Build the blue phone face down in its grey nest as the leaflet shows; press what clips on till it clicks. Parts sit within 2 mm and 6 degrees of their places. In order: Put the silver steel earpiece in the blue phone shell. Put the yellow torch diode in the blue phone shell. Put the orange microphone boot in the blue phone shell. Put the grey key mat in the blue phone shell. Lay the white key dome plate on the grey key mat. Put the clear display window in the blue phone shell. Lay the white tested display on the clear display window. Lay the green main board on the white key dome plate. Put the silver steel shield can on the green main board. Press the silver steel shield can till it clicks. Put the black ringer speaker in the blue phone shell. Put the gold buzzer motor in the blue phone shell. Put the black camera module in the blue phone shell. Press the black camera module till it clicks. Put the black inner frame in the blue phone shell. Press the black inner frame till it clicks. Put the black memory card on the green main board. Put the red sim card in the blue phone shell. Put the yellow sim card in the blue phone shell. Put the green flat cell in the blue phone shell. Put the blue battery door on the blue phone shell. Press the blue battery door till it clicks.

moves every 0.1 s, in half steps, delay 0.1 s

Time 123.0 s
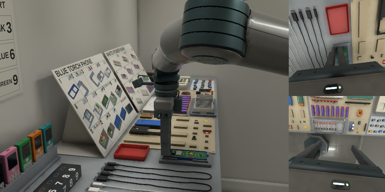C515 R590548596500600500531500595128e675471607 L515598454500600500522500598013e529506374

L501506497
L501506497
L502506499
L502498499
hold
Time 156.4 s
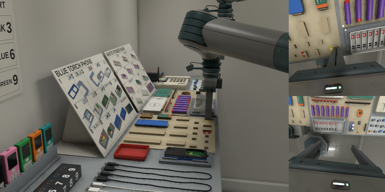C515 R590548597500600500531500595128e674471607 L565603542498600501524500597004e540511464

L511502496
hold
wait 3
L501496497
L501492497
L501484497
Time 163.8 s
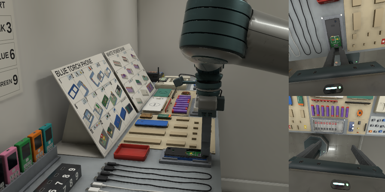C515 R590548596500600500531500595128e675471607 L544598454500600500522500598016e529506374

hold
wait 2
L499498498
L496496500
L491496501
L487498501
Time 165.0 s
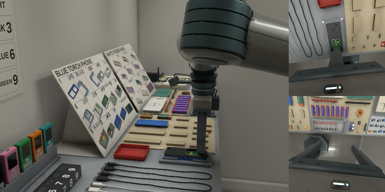C515 R590548596500600500531500595128e675471607 L541597454500600500522500598000e529506373

L496506500
L497508499
L499510498
L501510497
L502508499
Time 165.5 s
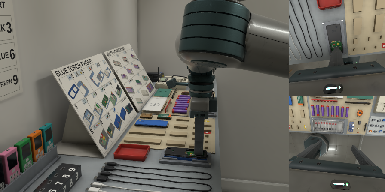C515 R590548596500600500531500595128e675471607 L540599454500600500522500598000e529507374

L502506499
L502498499
hold
hold
hold
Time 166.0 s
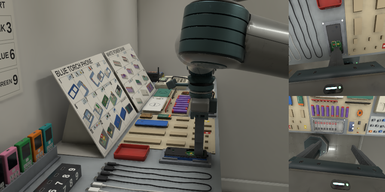C515 R590548596500600500531500595128e675471607 L540599454500600500522500598000e529508374

hold
hold
hold
hold
L502500499
L503502501
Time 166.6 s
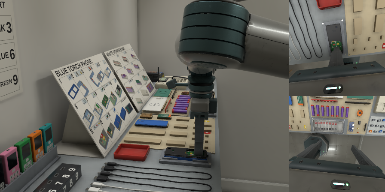C515 R590548596500600500531500595128e675471607 L540599454500600500522500598000e529508374

L501502502
hold
L497500499
hold
L497500495
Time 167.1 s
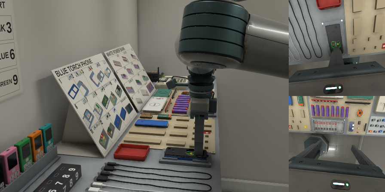C515 R590548596500600500531500595128e675471607 L539599455500600500522500598000e529508374

L499500494
L500502493
L503500494
L505500493
L506500494
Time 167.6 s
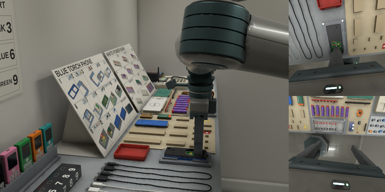C515 R590548597500600500531500595128e675471607 L539599454500600500522500598000e529508373

L507500496
L507500500
L504500502
L502500503
L500500504
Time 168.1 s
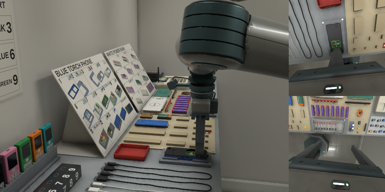C515 R590548596500600500531500595128e675471607 L540600454500600500522500598000e529508373

L499502503
hold
L497500499
L498500497
hold
hold
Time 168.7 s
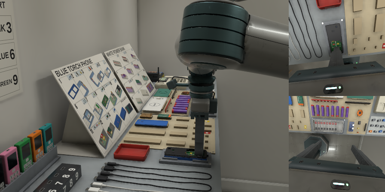C515 R590548596500600500531500595128e675471607 L540600455500600500522500598000e529508374

hold
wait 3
L501496497
L501492497
L502482499
L504472502
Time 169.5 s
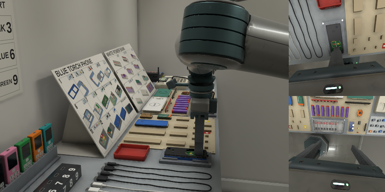C515 R590548596500600500531500595128e675471607 L540599454500600500522500598000e529508373

L508466518
L515464542500500500540
L524468574500500500540e485472582
L535474600500500500540e482472612
L539482616500500500512e482476633
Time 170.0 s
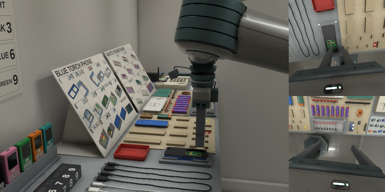C515 R590548596500600500531500595128e675471607 L542593462500600500522500598046e528504379

L543488623e485484638
L543492626e491492639
L544498625e497498638
L543504623e504502634
L541510619
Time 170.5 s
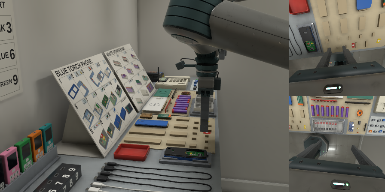C515 R590548597500600500531500595128e675471607 L550591488500600499522501598049e526500407

L535518600
L527524575
L516526544
L509524520
L503516505
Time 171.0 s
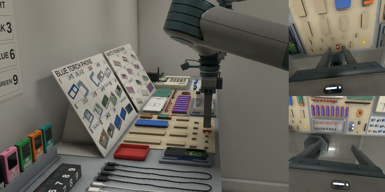C515 R590548597500600500531500595128e675471607 L556595505500600499522501598049e527503429

hold
hold
hold
hold
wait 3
L490500499501500502460
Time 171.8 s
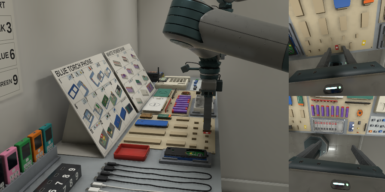C515 R590548597500600500531500595128e675471607 L556597505500600500522500598049e527504430

L477500500501500502460
L466504501501500502460
L462508501501500502484
L470518501
L483524498
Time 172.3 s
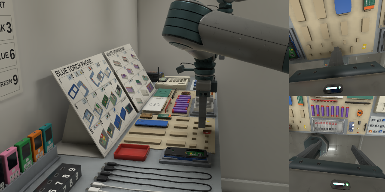C515 R590548597500600500531500595128e675471607 L551598506499600500522500598000e526506428

L495524499501500502500
L499520498
L502514499e501506509
L501510497
hold
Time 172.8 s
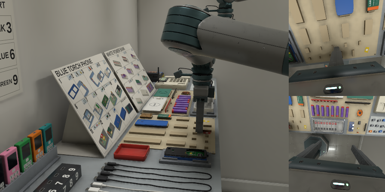C515 R590548597500600500531500595128e675471607 L549602506499600500522500598000e526509429

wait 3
L502502496
L503504498
L505504497
L510504497
L513504495
L519504493
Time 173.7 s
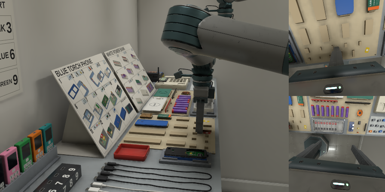C515 R590548596500600500531500595128e675471607 L549603506498600501522500598000e526508429

L524504493
L526504492
L524504493
L521504492
L519504493
